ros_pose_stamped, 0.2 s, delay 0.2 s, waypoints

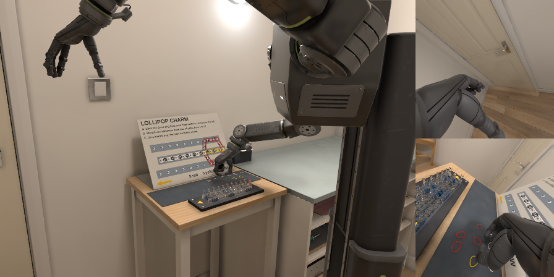R 258 -476 27, -3 6 -100, 93 37 0, 6, tips 14 26 90, 15 53 92, 5 36 62, -8 34 56, -18 33 50. L 568 70 461, 0 0 -100, -100 0 0, 81, tips 13 10 103, 18 -89 104, 3 -89 105, -11 -90 102, -24 -88 86. Base. Camera 238 682 466, 7 -97 -23, -100 -8 1
right_pose: {position: {x: 0.2578, y: -0.4763, z: 0.0271}, orientation: {x: -0.560, y: -0.828, z: -0.018, w: 0.029}}
right_gripper: {position: 0.0056}
right_thumb: {thumb_x: 0.0143, thumb_y: 0.0265, thumb_z: 0.0904}
right_index: {index_x: 0.0147, index_y: 0.0530, index_z: 0.0919}
right_middle: {middle_x: 0.0051, middle_y: 0.0363, middle_z: 0.0620}
right_ring: {ring_x: -0.0082, ring_y: 0.0341, ring_z: 0.0555}
right_little: {little_x: -0.0181, little_y: 0.0328, little_z: 0.0499}
left_pose: {position: {x: 0.5685, y: 0.0703, z: 0.4606}, orientation: {x: 0.707, y: -0.707, z: -0.001, w: 0.000}}
left_gripper: {position: 0.0806}
left_thumb: {thumb_x: 0.0126, thumb_y: 0.0103, thumb_z: 0.1033}
left_index: {index_x: 0.0177, index_y: -0.0890, index_z: 0.1043}
left_middle: {middle_x: 0.0033, middle_y: -0.0895, middle_z: 0.1053}
left_ring: {ring_x: -0.0105, ring_y: -0.0901, ring_z: 0.1021}
left_little: {little_x: -0.0236, little_y: -0.0879, little_z: 0.0857}
base: {forward: 0.0000, left: 0.0000, turn_left: 0.000}

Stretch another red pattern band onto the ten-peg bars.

right_pose: {position: {x: 0.2583, y: -0.4743, z: 0.0111}, orientation: {x: -0.571, y: -0.820, z: -0.018, w: 0.030}}
right_gripper: {position: 0.0025}
right_thumb: {thumb_x: 0.0143, thumb_y: 0.0285, thumb_z: 0.0904}
right_index: {index_x: 0.0147, index_y: 0.0510, index_z: 0.0919}
right_middle: {middle_x: 0.0057, middle_y: 0.0366, middle_z: 0.0607}
right_ring: {ring_x: -0.0082, ring_y: 0.0339, ring_z: 0.0547}
right_little: {little_x: -0.0180, little_y: 0.0328, little_z: 0.0500}
left_pose: {position: {x: 0.5693, y: 0.0707, z: 0.4602}, orientation: {x: 0.707, y: -0.707, z: -0.001, w: 0.000}}
base: {forward: 0.0002, left: -0.0004, turn_left: 0.001}
